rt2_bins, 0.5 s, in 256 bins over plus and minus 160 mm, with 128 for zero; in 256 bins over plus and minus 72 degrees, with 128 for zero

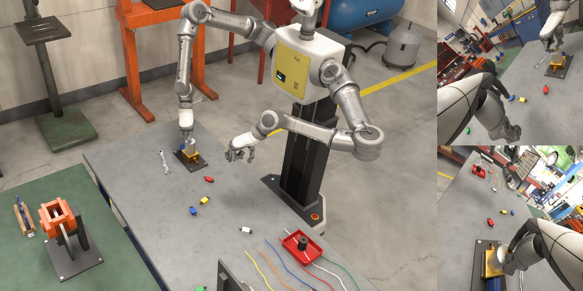R 605 -108 122, 0 0 -100, 55 84 0, 0, tips 18 40 122, 19 62 124, 7 49 68, -12 47 60. L 573 224 227, 0 0 -100, -86 50 0, 42, tips 12 -10 132, 16 -88 130, 7 -47 80, -11 -44 71. Base. Camera 1363 1169 1299, -46 -63 -63, -82 57 3

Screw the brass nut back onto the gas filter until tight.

0 127 126 127 128 128 29 255 128 127 127 127 128 128 128 128 128 128 128 128 128 128 128 128 128 128 211 130 117 123 129 138 126 128 128 128 128 128 128 128 128 128
